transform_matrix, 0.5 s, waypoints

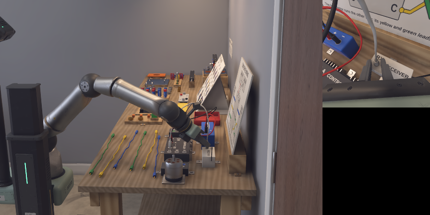R -111 -714 68, 39 -60 -70, -84 -55 0, 21. Base. Camera -1801 -705 670, 96 9 -26, 9 -100 -2
matrix: 0.383 -0.836 0.392 -0.111 -0.584 -0.548 -0.599 -0.714 0.716 0.000 -0.698 0.068; gripper: 0.021
base: 0.000 0.000 0.000

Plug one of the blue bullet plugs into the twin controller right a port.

matrix: 0.038 -0.936 0.350 -0.175 -0.866 -0.205 -0.455 -0.603 0.498 -0.286 -0.818 0.120
